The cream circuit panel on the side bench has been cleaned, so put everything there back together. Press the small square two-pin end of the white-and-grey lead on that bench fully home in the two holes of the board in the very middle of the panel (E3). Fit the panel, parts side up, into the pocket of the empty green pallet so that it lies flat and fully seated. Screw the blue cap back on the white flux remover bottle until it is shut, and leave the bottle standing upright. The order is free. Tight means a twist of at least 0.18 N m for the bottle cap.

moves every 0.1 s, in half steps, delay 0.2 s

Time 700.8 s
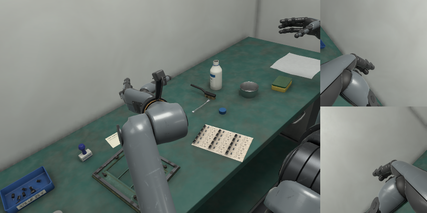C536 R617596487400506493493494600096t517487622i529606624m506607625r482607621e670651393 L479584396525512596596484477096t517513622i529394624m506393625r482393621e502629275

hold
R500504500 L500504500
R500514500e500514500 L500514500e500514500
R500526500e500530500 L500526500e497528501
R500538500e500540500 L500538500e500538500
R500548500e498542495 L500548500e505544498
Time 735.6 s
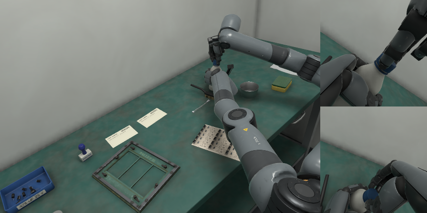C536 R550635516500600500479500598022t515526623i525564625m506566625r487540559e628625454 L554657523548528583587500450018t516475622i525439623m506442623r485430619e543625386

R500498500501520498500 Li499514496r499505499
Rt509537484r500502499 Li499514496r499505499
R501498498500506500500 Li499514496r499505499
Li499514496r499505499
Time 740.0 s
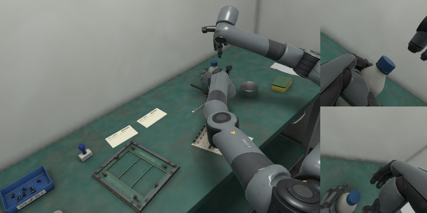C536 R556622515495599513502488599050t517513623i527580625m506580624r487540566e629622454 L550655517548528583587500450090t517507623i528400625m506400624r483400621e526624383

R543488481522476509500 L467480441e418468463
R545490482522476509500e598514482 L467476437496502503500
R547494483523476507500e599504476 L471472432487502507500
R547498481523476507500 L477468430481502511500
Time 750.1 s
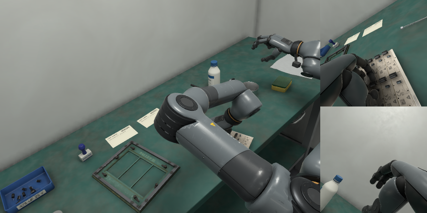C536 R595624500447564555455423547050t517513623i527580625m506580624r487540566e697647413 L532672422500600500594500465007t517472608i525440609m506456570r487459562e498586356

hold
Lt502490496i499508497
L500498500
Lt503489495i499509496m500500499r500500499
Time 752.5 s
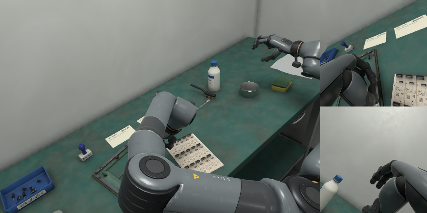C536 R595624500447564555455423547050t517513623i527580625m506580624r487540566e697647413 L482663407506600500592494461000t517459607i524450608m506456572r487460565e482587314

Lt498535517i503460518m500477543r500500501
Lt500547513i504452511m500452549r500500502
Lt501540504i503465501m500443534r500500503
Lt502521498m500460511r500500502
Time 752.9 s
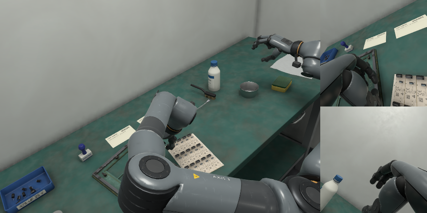C536 R595624500447564555456423547050t517513623i527580625m506580624r487540566e697647413 L482663407506600500592494461028t515481622i526422626m506449603r487460564e482587314

Lt501509498i501493498m500481500
Lm500489499
hold
Lt500498501i500502501m500503500
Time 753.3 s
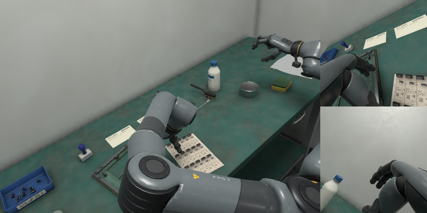C536 R595624500447564555456423547050t517513623i527580625m506580624r487540566e697647413 L482663407506600500592494461096t517512622i529396624m506397625r487460567e482587314

L505500498500506500500t500496502i500505501m500505500
L514498498501514503500t500492502
L524498496500520504500t500495501i500504500m500504500
L529498496500526504500t500497501i500501500m500501500
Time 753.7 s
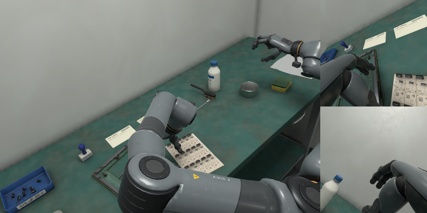C536 R594624500447564555455424547050t517513623i527580625m506580624r487540566e697647413 L483663407505600499590495456092t517508623i528400625m506399625r487460567e483587313

L533498496500530504500t500490502i500504501m500505500r500500498
L534498495500532504500t500498500i500501500m500501500r500499500
L536498496500532504500t500491501i500504501m500505500r500500498
L536500496500532504500t500487501i500507501m500507500r500500497
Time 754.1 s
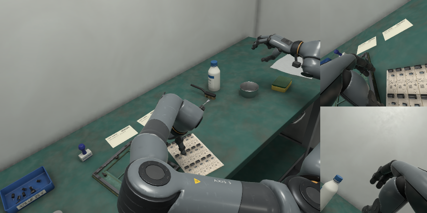C536 R595624500447564555455423547050t517513623i527580625m506580624r487540566e697647413 L489662407502600499580498440082t517502625i528403625m506402625r487460566e483587309

L537504494500532504500t500504499i500499499m500499500r500500501
L539508493500530504500r500500502
L538516495500526504500
L536520496501522503500
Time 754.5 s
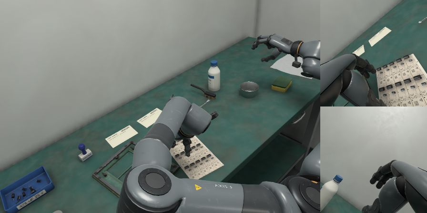C536 R595624500447564555455423547050t517513623i527580625m506580624r487540566e697647413 L497663405498600499563501422074t517496625i528406626m506405625r487460565e483587306

L526518497501516503500i500499500
L517512497502508501500
L510508498500504500500
hold
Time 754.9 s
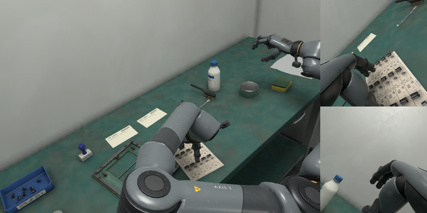C536 R595624500447564555455424547050t517513623i527580625m506580624r487540566e697647413 L504667404495600500550503414085t517504624i528402625m506402625r487460567e482588307

hold
L497508501501500494500
L496516500503502490500e500502491
L496520498
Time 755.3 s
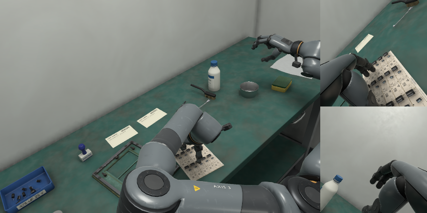C536 R595624500447564555455423547050t517513623i527580625m506580624r487540566e697647413 L505667405495600500549502413085t517504624i528402625m506402625r487460567e482589307

L500518500501500498500
L503516499499500497500
L500510500
hold
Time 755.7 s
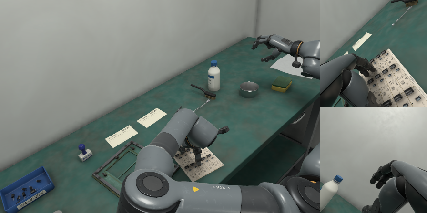C536 R594624500447564555455423547050t517513623i527580625m506580624r487540566e697647413 L505671404500600501549501413085t517504624i528402625m506402625r487460567e482589307

hold
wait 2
Lt500496500i499506500m500505500
L500500500
Lt500496500m500505500
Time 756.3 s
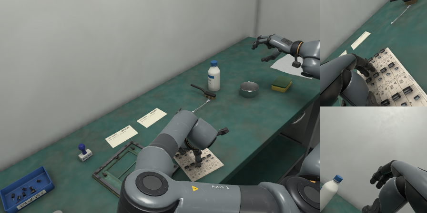C536 R595624500447564555455423547050t517513623i527580625m506580624r487540566e697647413 L504672404500600501549500413084t517503624i528403625m506403625r487460567e482590307

Lt500496500i500505500m500505500
Lt500496500i499505500m500505500
Li499505500m500505500
Li500502500m500501500
Lt500493501i500503501m500502500r500500498
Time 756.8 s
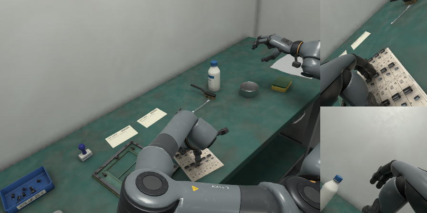C536 R595624500447564555455423547050t517513623i527580625m506580624r487540566e697647413 L504672404500600501549500413072t517499624i527411624m506409625r487460567e482590307

Lt500492501m500503500r500500497
Li500504500
Lt500491500m500504500r500500498
Lt500490500i500505500m500505500r500499498
Lt500489500r500499498
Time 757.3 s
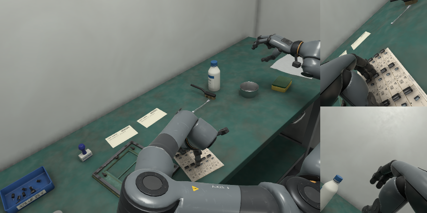C536 R595624500447564555455423547050t517513623i527580625m506580624r487540566e697647413 L505672404500600501549500413072t517499624i527411625m506409625r487460563e482590307

L500498500t501488500i500506500r500499498
L500490500t501487500m500506499r500500498
L500480500t501486500i499507500m500507499
L501470498t501484500i499508500m500508499r500500498
L501470498t500484500i499509500m500509500
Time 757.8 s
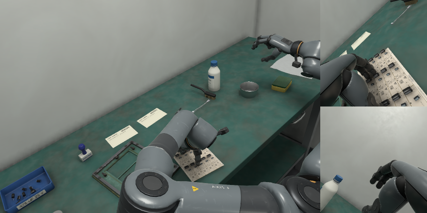C536 R594624500447564555455424547050t517513623i527580625m506580624r487540566e697647413 L504671404500600501549501413069t517497624i527412625m506410624r487459561e482589306

L500472500t500487498i499510499m500510499
L500480500t499502500i500502500m500501501r500501507
L500490500t499500500i500504500m500504501
Lt500500501i500504501m500504501
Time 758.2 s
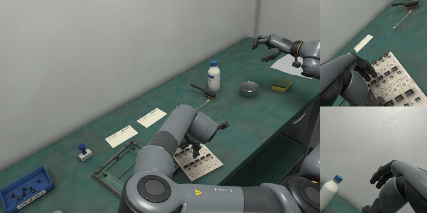C536 R595624500447564555455423547050t517513623i527580625m506580624r487540566e697647413 L504664404500600501549501413038t517478623i526424624m506422624r487459561e483588304

Lt500497500m500505500
Lt500496500i500505500m500505500
Lt500496500i499506500m500505500
Lt500496500i499506500m500505500
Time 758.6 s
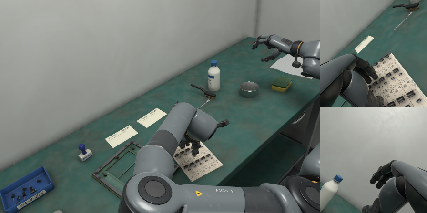C536 R595624500447564555455423547050t517513623i527580625m506580624r487540566e697647413 L505664404500600501549500413035t517479624i526428625m506426625r487460566e483588304

Lt500496500i499506500m500505500
Lt500496500i499506500m500505500
Lt500496500i499506500m500505500
Lt500496500i499506500m500505500
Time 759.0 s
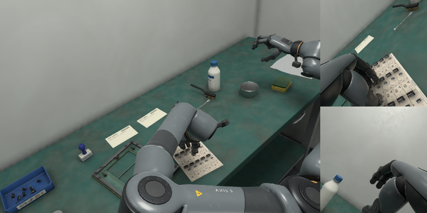C536 R595624500447564555455423547050t517513623i527580625m506580624r487540566e697647413 L505664404500600501549500413024t517474624i525435625m506432625r487459566e483588304

Lt500496500i499507500m500505500
Lt500495500i499507500m500505500
Lt500495500i499507500m500505500
Lt500495500m500505500
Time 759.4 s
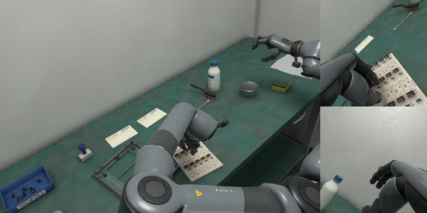C536 R595624500447564555455423547050t517513623i527580625m506580624r487540566e697647413 L505664404500600501549500413013t517470624i524442625m506438625r487459566e483588304

Lt500495500m500505500
Lt500495500i500502499m500505500
Lt500500501i501495501m500505498
Lt499515503i502481504m500511488
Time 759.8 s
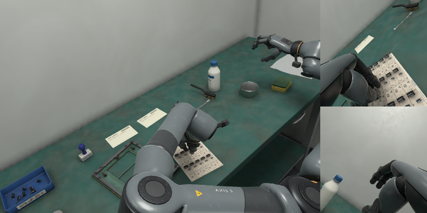C536 R595624500447564555455423547050t517513623i527580625m506580624r487540566e697647413 L505664404500600501549500413001t517464624i524448625m506444625r487459566e483588304

Lt500530502i503465503m500515470
Lt500542499i504456498m500510461
Lt501530497m500501464
Lt500524495
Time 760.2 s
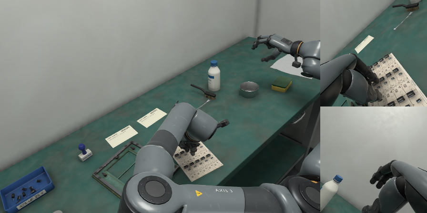C536 R595624500447564555455423547050t517513623i527580625m506580624r487540566e697647413 L505664404500600501549500413024t517482627i526424629m506459604r487459566e483588304

Li501490497m500497492
Lt500508498m500498498
Lm500499499
hold
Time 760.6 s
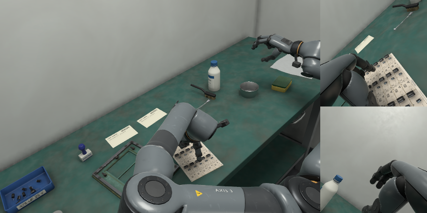C536 R595624500447564555455423547050t517513623i527580625m506580624r487540566e697647413 L505664404500600501549500413068t517512622i529398625m506457576r487459566e483588304

L498504504500498500500t500487502i500504500
L496510512500492500500t500488502i499510500
L496516516500488500500t500489501i499510500
L497518519500488500500t500492498i499507499
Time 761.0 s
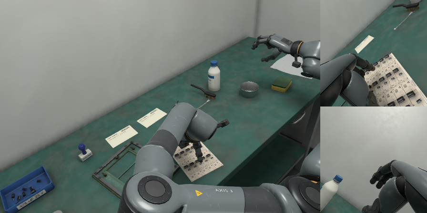C536 R595624500447564555455423546050t517513623i527580625m506580624r487540566e697647413 L504665405500600501550500413062t517507623i528401626m506456575r487459566e483588306

L496518518500488500500t500490492i500507493
L494518517499486502500t500487485i499510487
L496516516500488500500t500489486i499511485
L497514514500490500500t500490491i499510490
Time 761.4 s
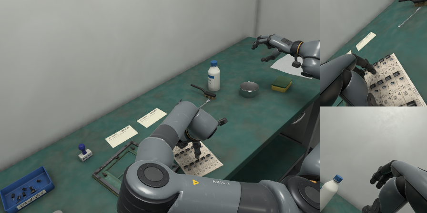C536 R595624500447564555455424547050t517513623i527580625m506580624r487540566e697647413 L503669409500600500559500420038t517491617i527416620m506456575r487459566e482588314

L497508510t500490496i499510495
L498504504500498500500t500498500i500501500
L500500500t501490497i500509496m500500497r500500498
Lt500498500i500503500m500501500r500501500
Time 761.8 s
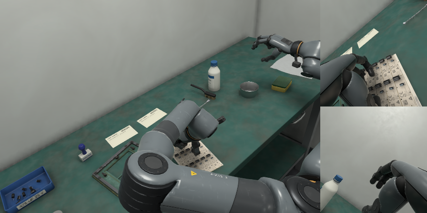C536 R595624500447564555455424547050t517513623i527580625m506580624r487540566e697647413 L503671412500600500563500422022t517480608i526427609m506456575r487459566e482589317

Lm500500501r500500501
Lt500503501i500501501m500500501r500500501
Lt500493498i499509496m500500498r500499498
L500508500t500501500i500501500m500499500r500500499
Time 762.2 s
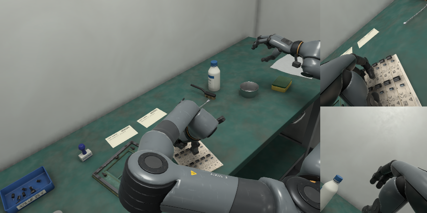C536 R595624500447564555455423547050t517513623i527580625m506580624r487540566e697647413 L503671412500600500563500423017t517477608i526431609m506456575r487460567e482589317

L500520500500502500500t499500500i500498501m500500501r500500501
L500526500t500503501
L500522500r500500501
L500516500i500499500
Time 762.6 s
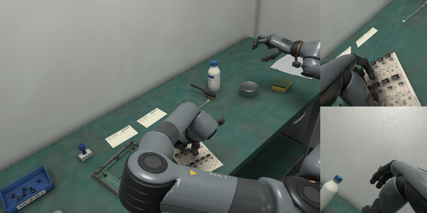C536 R595624500447564555455423547050t517513623i527580625m506580624r487540566e697647413 L503675412500600500563500422016t517476607i526432609m506456575r487460567e481590319

L500512500
L500508500
L501508498
hold
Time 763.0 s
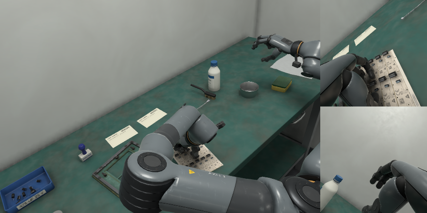C536 R595624500447564555456423546050t517513623i527580625m506580624r487540566e697647413 L503677412500600500563500422016t517476607i526431608m506456575r487460567e481591319

hold
Lt500496501i500504501
hold
Li500504501
L500508500t500497500i500505500
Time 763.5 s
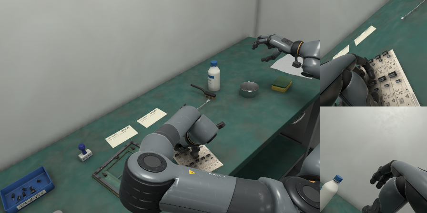C536 R595624500447564555456423546050t517513623i527580625m506580624r487540566e697647413 L503677412500600500563500422013t517474607i526434609m506456575r487460567e481591319

Li500505500
Lt500498500i500499500
Lt500501501i500500501
Lt501496499i500505498m500500498r500500499
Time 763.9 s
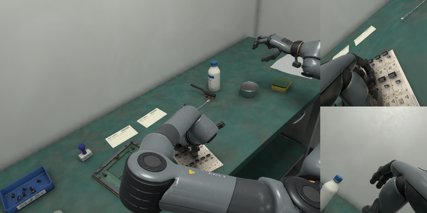C536 R595624500447564555456423546050t517513623i527580625m506580624r487540566e697647413 L503677412500600500563500422008t517471607i525437608m506456575r487460567e481591319

Lt501491497i499511495m500500497r500500497
Lt502486494i499515492
Lm500500497r500500497
Lt502485494i499515493m500500497r500500497
Lm500500497r500500497
Lm500500497r500500497
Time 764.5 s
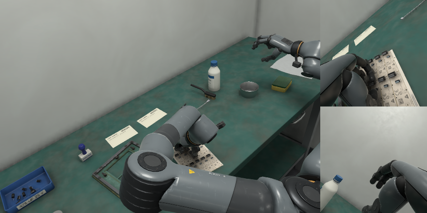C536 R595624500447564555456423547050t517513623i527580625m506580624r487540566e697647413 L503677412501600500563500422006t517470606i525439608m506456571r487460563e481591320

Lm500500497r500500497
L499504497
L499500497m500500497r500499497
L499492497
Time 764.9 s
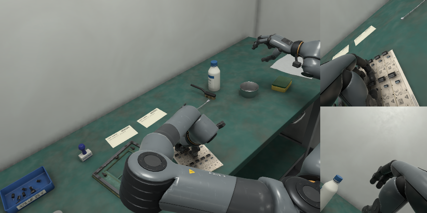C536 R595624500447564555456423547050t517513623i527580625m506580624r487540566e697647413 L503677412501600500563500422006t517470607i525439608m506456568r487460560e481591320

L499484497
L500478500t503484493m500499498r500499499
L500476500
L500476500
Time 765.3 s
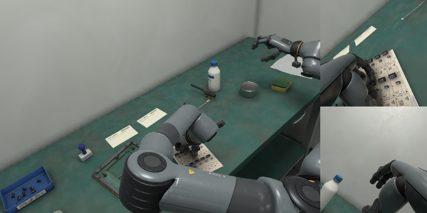C536 R594624500447564555455424547050t517513623i527580625m506580624r487540566e697647413 L503675412501600500563500422006t516471608i525440608m506456565r487459557e481590318

L500476500
L500482500
hold
hold
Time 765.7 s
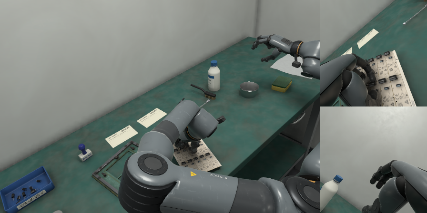C536 R594624500447564555455423547050t517513623i527580625m506580624r487540566e697647413 L503670412500600500563500422006t516470608i525440608m506455564r487458557e482589316

hold
L490496497500498500500
L479494494498494499500
L467492490499490497500e502494483
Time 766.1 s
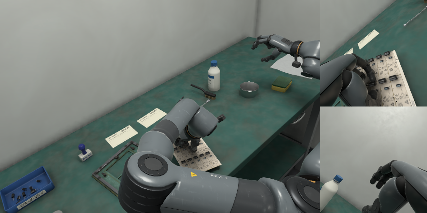C536 R595624500447564555455424547050t517513623i527580625m506580624r487540566e697647413 L502669412500600500563500422006t515470608i525440608m506455564r487458557e482589316

L459492488499490497500
L447492485499486497500
L439494483499484497500
L435496483499484497500
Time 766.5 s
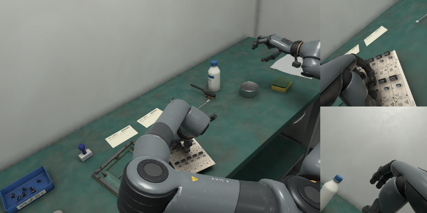C536 R595624500447564555455423547050t517513623i527580625m506580624r487540566e697647413 L493668409502600499570498428006t515470608i525440608m506455564r487458557e482589311

L431498481501482498500
L431502481499482497500t505484491r500499500
L431502481499482497500
L430502483499482497500
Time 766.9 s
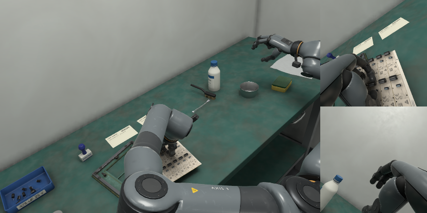C536 R595624500447564555455423547050t517513623i527580625m506580624r487540566e697647413 L478667405504600499578496438006t516470608i525440608m506455564r486458557e482591305

L431502481499482497500
L431500481501482498500
L433500482501482498500
L439502483499484497500e501500498
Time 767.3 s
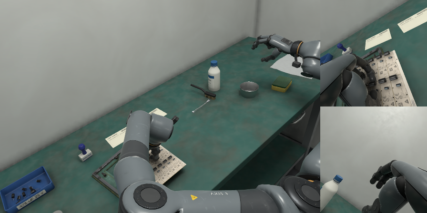C536 R594624500447564555455423547050t517513623i527580625m506580624r487540566e697647413 L462668401506600500586494449006t516470608i525440608m506455564r486457557e481592302

L449504486499488497500e501498503
L460508491500492500500
L470514492500494500500
L480514495500496500500
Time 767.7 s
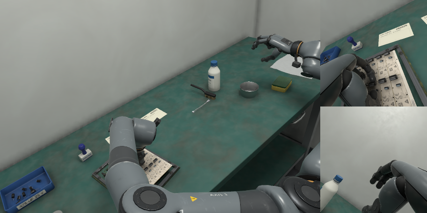C536 R594624500447564555455424547050t517513623i527580625m506580624r487540566e697647413 L451669398508600500591493458006t516470608i525440608m506455564r486457557e481593302

L487510496
L492506498500498500500
L498502499
hold
